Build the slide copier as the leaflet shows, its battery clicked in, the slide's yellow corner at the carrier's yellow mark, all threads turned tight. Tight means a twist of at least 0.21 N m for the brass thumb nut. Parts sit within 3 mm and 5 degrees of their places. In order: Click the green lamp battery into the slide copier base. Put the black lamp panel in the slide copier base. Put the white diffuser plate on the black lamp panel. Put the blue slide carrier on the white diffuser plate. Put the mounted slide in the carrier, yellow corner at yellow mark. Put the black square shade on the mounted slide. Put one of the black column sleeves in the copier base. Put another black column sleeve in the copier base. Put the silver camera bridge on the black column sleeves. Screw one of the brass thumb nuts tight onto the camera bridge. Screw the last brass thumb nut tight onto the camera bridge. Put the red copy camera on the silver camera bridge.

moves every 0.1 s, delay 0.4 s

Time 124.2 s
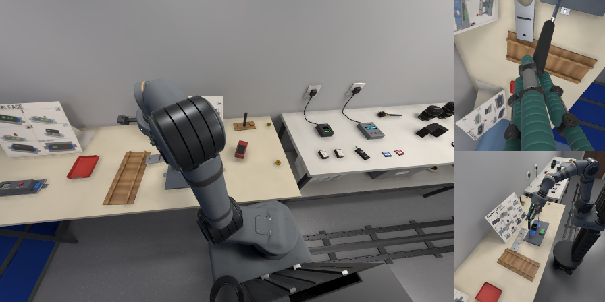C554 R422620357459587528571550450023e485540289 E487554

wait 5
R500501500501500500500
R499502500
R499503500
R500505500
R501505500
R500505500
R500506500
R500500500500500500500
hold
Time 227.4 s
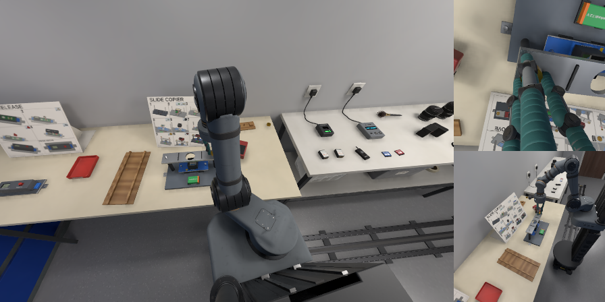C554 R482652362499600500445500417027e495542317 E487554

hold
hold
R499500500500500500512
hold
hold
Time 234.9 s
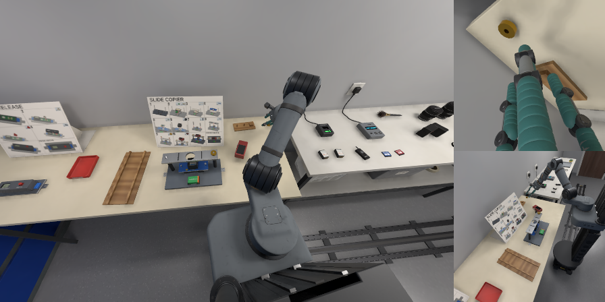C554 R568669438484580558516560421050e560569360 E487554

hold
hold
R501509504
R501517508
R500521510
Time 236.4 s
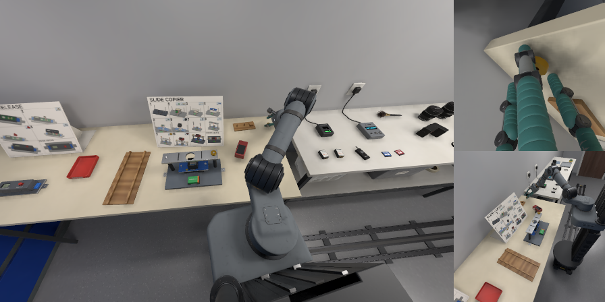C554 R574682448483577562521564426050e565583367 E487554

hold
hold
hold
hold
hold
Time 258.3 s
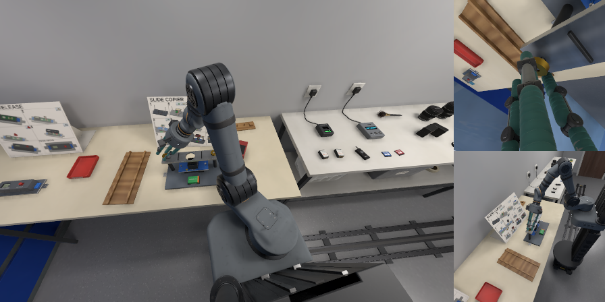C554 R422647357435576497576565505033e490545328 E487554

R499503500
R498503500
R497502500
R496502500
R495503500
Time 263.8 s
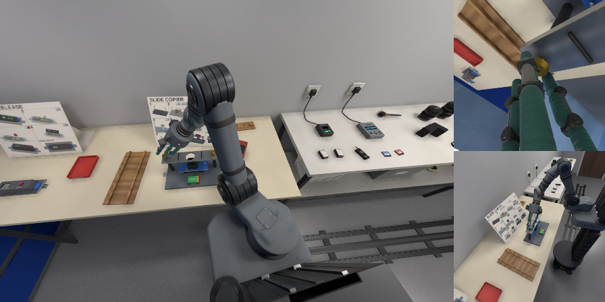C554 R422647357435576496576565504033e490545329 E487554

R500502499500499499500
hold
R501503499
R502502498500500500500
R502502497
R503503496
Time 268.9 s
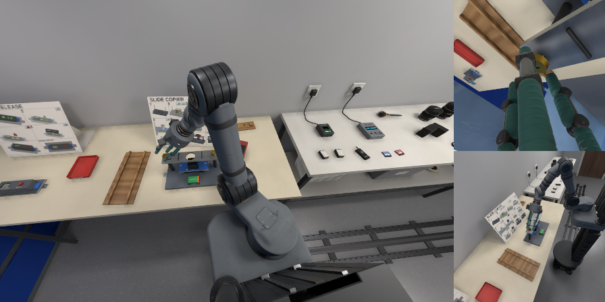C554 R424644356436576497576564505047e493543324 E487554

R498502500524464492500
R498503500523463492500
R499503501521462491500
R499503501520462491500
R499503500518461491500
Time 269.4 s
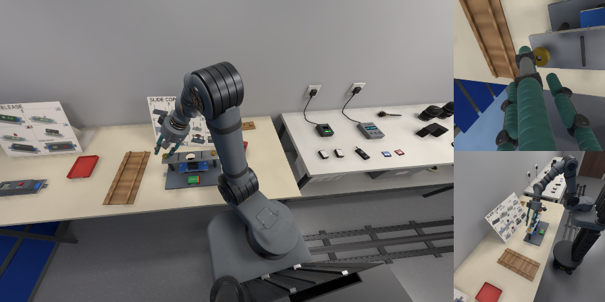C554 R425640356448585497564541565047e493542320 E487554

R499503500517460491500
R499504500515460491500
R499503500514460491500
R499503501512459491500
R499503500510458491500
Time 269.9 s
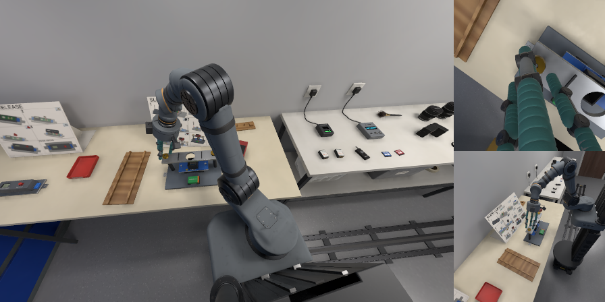C554 R424642356466594498501502600047e487544321 E487554

R499503500509458491500
R499503500508458491500
R498503500506458491500
R498503500504459491500
R499505500502466492500
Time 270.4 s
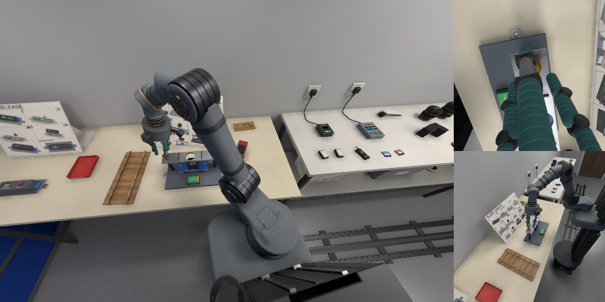C554 R423643356484599500428488568047e480547324 E487554

R500507500501474494500
R500511500500485497500
R500514500
R500510500
hold
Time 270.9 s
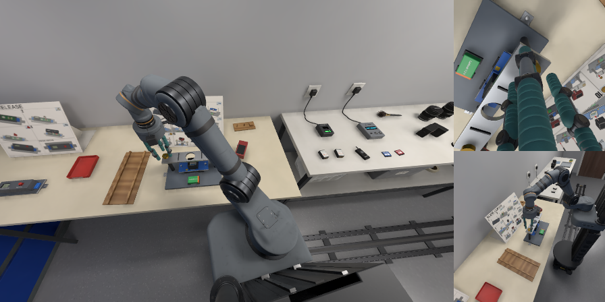C554 R423646356499600501400499505047e472553326 E487554

hold
hold
R500500501500500500476
hold
R500500502
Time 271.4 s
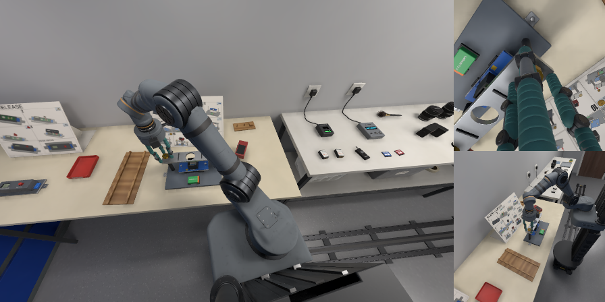C554 R423650356500600500400500501047e470554327 E487554

R500500502500504500500
R500500501500522500500
R500500500500541500500
R500500500501549500500
R500500499501551500500
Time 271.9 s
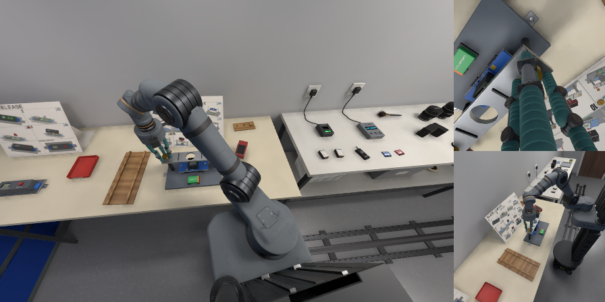C554 R423650356500600500400500504028e470554327 E487554

R500500499500552500500e496498494
R500500499500551500500
R500500499500551500500
R500500499500551501500
R500500499501551501500
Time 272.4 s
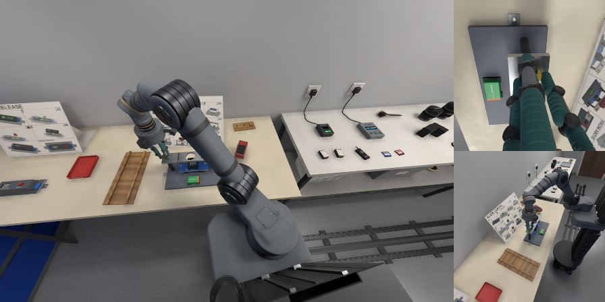C554 R423650356500600500441500580027e468554325 E487554

R500500499501551500500
R500500499500551500500
R500500499500551501500
R500500499500551500500
R499500499500551500500
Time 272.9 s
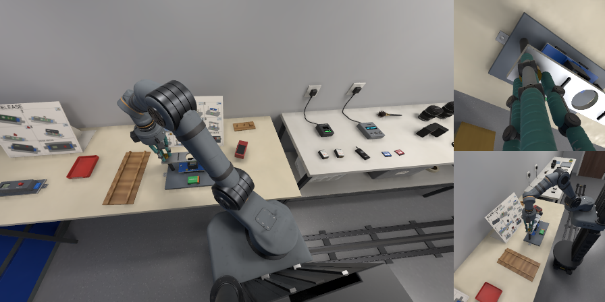C554 R423650356500600501534499594027e467553324 E487554

R499501499500551500500
R499501499501551501500
R499501500501551501500
R499501500500551500500
R499500500500551500500
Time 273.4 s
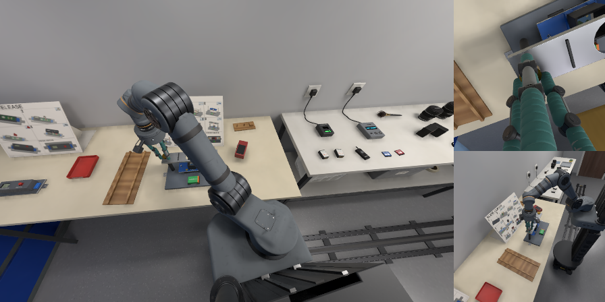C554 R423650356500600500597500524027e465554322 E487554

R499500500501551500500
R500500500501551500500
R500500500501551500500
R500501500500551500500
R500501500500551500500e495504494
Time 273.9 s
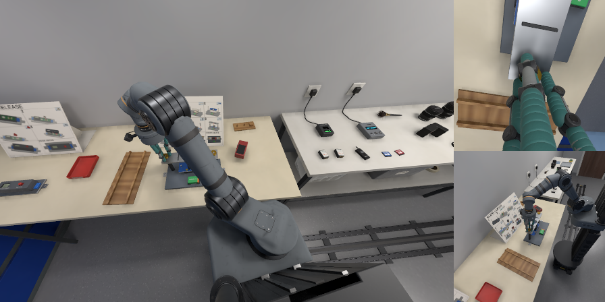C554 R423650356500600500573500432027e464554320 E487554

R500501500501551500500
R500501500501551500500
R500501500500551500500
R500500500500548500500
R500500500500529500500
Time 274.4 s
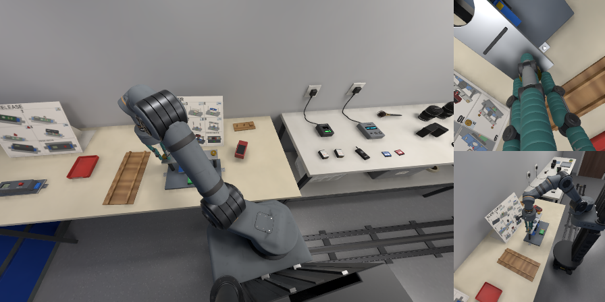C554 R423650357499600500484500401027e462555317 E487554

R500500499500510500500
hold
hold
R500500499500496500511
R500500499500489500500
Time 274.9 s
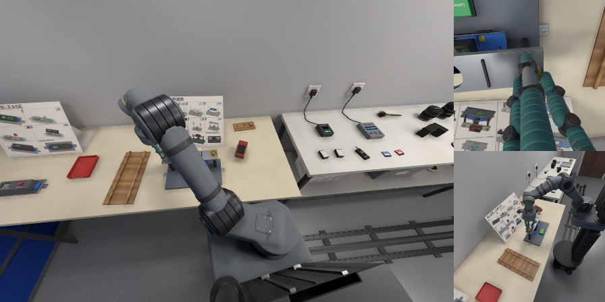C554 R423650356499600500427500432027e462556316 E487554

R500500500500473500500
R500500501500458500500
R500500501500451500500
R501500500500450500500
R500500500500450500500
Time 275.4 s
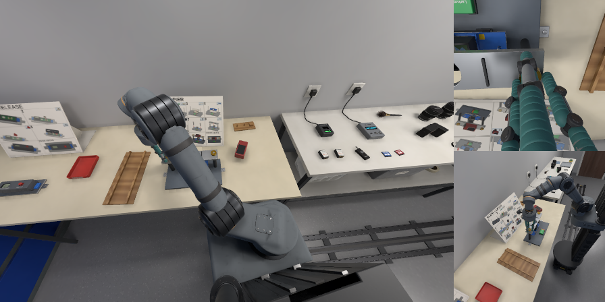C554 R423650356499600500443500418039e462556316 E487554

R500500500499450500500
R500500500499450499500
R500500501500450500500
R500500500500450500500
R500500500499450500500
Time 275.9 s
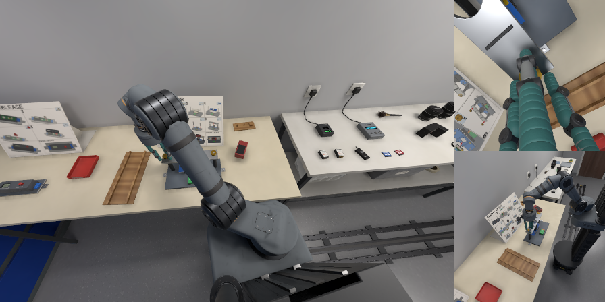C554 R423650356500600500534500406039e463554318 E487554

R500500500499450500500
R500500500499450500500
R500500500499450500500
R500500500500451500500
R500500500500451500500
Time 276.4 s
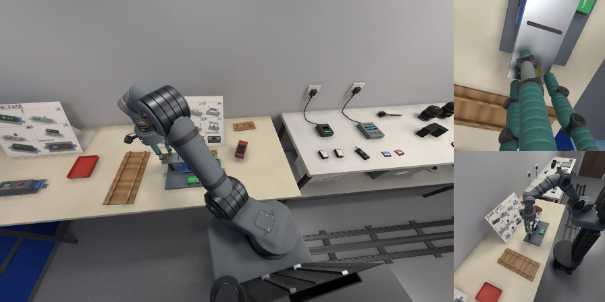C554 R423650356500600500597500475039e465554321 E487554

R500500500499450500500
R500500500499450500500
R500500501499450500500
R500500500500450500500
R500500500500450500484
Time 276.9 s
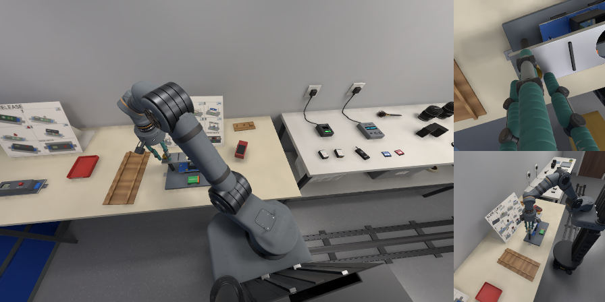C554 R423650356500600501576500565039e466553323 E487554

R500500500500450499500
R500500500499458499500
R500500500499494500500
R501500500500533500500e497499495
R501500500501550500500
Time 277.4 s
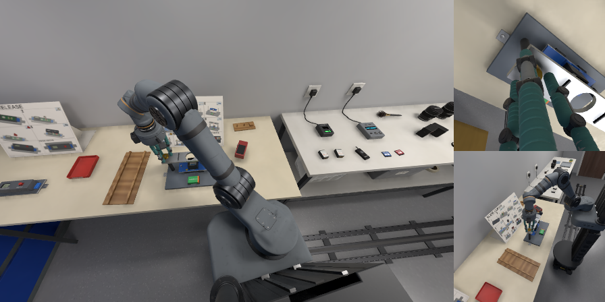C554 R423650356500600501490499599035e468553325 E487554

R501500500500552500500
R501500500500552500500
R501500499500553500500
R500500499501553500500
R500500499501552500500
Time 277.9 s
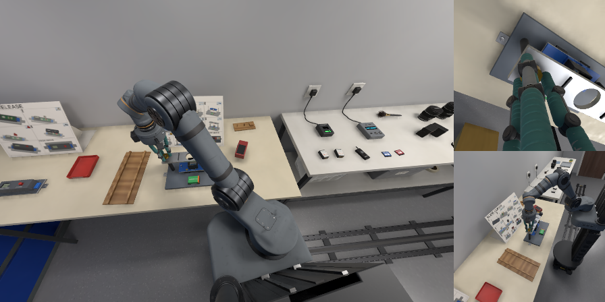C554 R423650357500600500537500593027e467553324 E487554

R500500499501552500500
R500500499500552500500
R500500499500552500500
R500500499501552500500
R500500499501552500500
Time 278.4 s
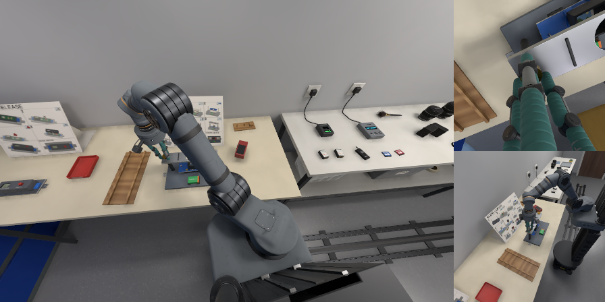C554 R423650356500600500598500518027e465554322 E487554

R500500499501552500500
R499500499501552500500
R499500499501552500500
R499500499501552500500
R499500499501552500500
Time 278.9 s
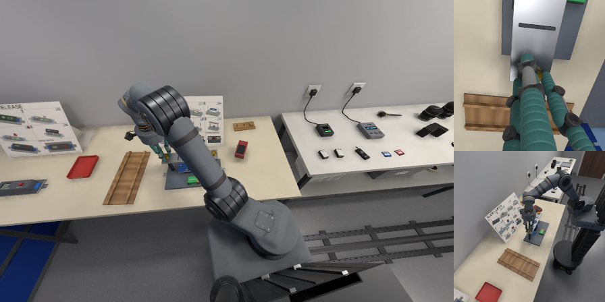C554 R423650356500600500568500427027e464554320 E487554

R499501499500552501500
R499501499500552501500
R499500499501552500500
R499500500500548500500
R499500500500530500500
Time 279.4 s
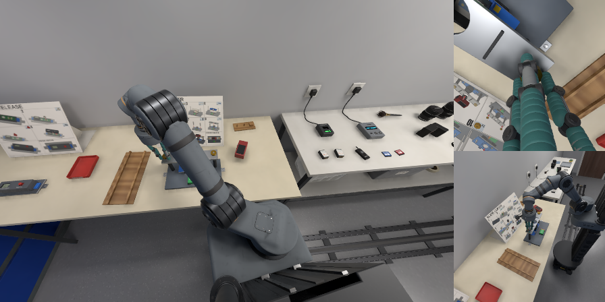C554 R423650356499600500474500403027e462555317 E487554

hold
R499500500500501500500
hold
R499500500500500500511
R499500500500496500500
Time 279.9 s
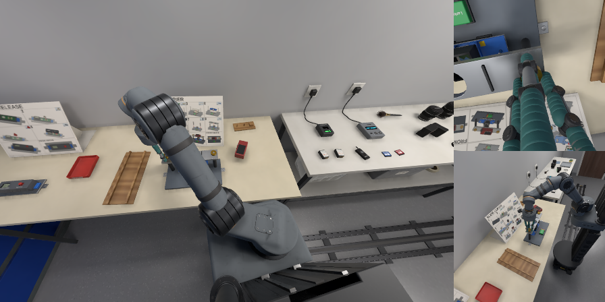C554 R423650356499600500420500440027e462556316 E487554

R500500500500489500500
R501501500500473500500
R501500500500457500500
R500500500500450500500
R500500500500449500500e500500502
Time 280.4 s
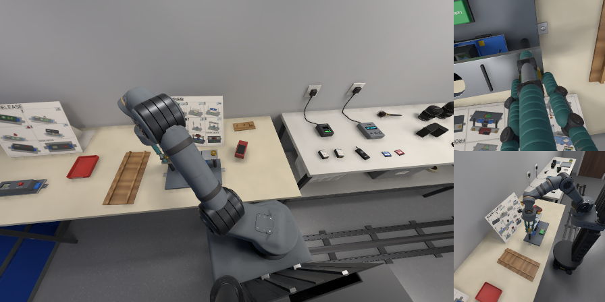C554 R423650356500600500425500434039e462556316 E487554

R500500500499449500500
R500500500499449500500
R500500501500449500500
R501500501500448500500
R500500500500448500500
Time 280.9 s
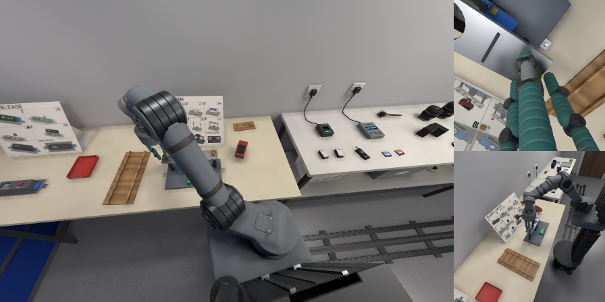C554 R423650356499600500507500400039e463555318 E487554

R500500500499449500500
R500500500499449500500
R500500500500449500500
R500500499500449500500
R500500500499449500500
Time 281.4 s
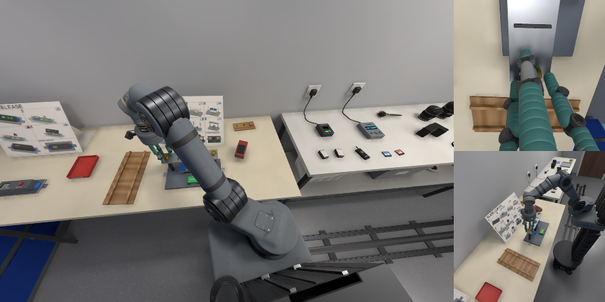C554 R423650356500600500587500452039e464554320 E487554

R500500501499449499500
R500500501500449499500
R500500500499449500500
R500500499499448500500
R500500500499448500500
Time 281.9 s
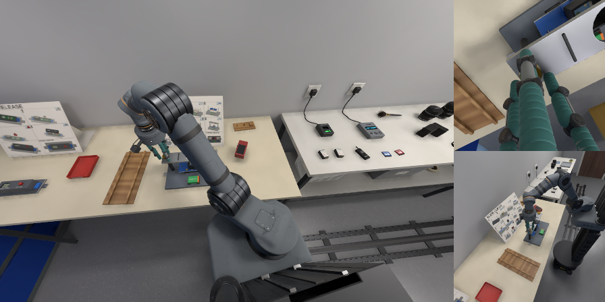C554 R423650356500600500589500546039e466553322 E487554

R500500500499449500484
R500500500500449500500
R500500500500456500500
R500500500500493500500
R500500500500532500500
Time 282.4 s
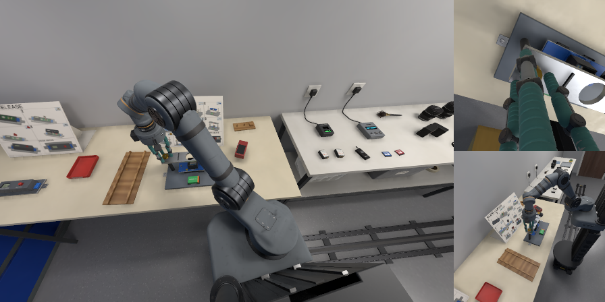C554 R423650356500600500509500600038e468554325 E487554

R500500500500550500500
R500500500500553500500e494499494
R500500500500552500500
R500500500501552500500
R500500500501552500500
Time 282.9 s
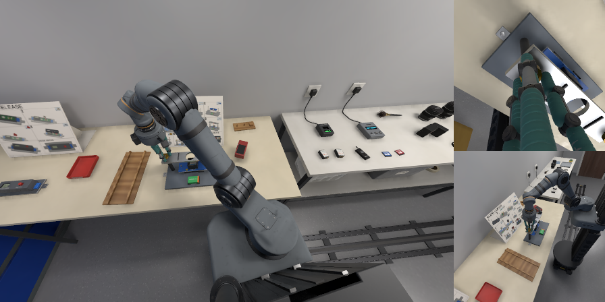C554 R423650356500600500517499599027e468553325 E487554

R500500500501552500500
R500500500501552501500
R500500500501552501500
R500500500500552500500
R500500500500553500500
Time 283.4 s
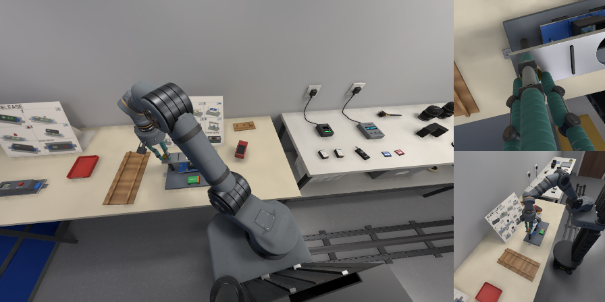C554 R423650356500600500592500538027e465554322 E487554

R500500500501552500500
R500500500501552500500
R500500500501552500500
R500500499500552500500
R500500499500552500500
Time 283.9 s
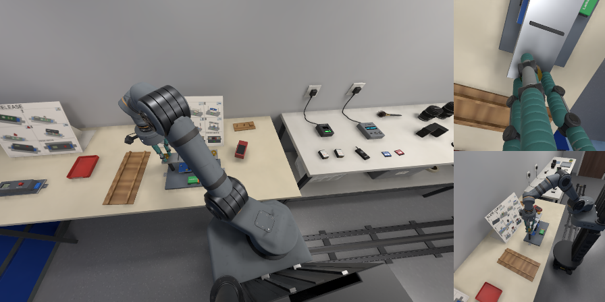C554 R423650356500600500582500443027e464554320 E487554

R500500499501552500500
R500500499501552500500
R500500499500552500500
R500500499500553500500
R500500499500549500500
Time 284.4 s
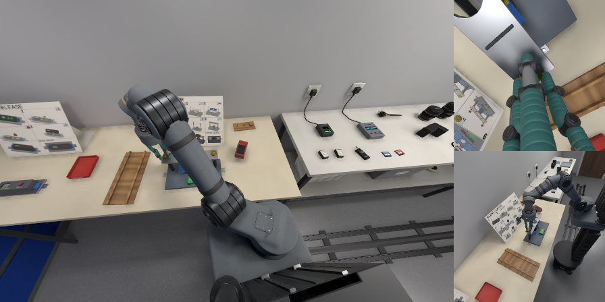C554 R423650356499600500495500400027e463555317 E487554

R500500499500530500500
hold
R500500499500501500500
hold
R500500499500499500511
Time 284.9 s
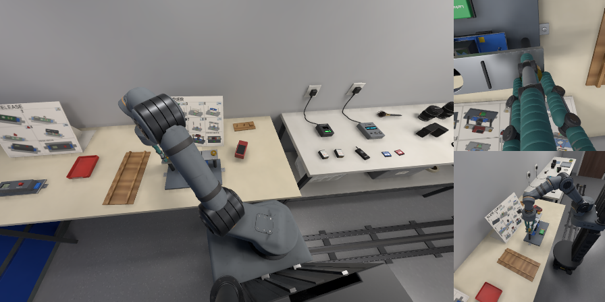C554 R423651357500600501421500439027e462556316 E487554

R500500499500496500500
R500500499500489500500
R500500500500472500500
R500500500500456500500
R500500501500450500500
R500500500499449500500
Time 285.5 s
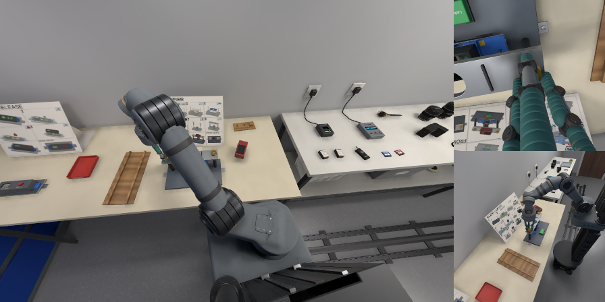C554 R423651356500600500423500436034e461556316 E487554

R500500500499449500500
R500500500500449500500
R500500500500449500500
R500500500499449500500
R500500500499449500500
